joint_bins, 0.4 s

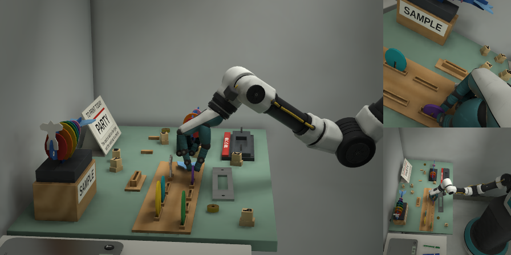R joints 35 21 95 18 -84 28, 606 -347 849, 10 22 -97, 93 -38 1, 0, tips 15 37 125, 16 53 126, 7 43 74, -10 40 66, -21 39 60. Torso joints 258. Base. Camera 1030 1003 1326, -29 -92 -26, -95 30 0

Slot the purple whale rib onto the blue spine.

132 129 131 128 121 130 1 129 132 126 128 123 126 128 128 126 128 128 126 129 128 126 128 128 128 128
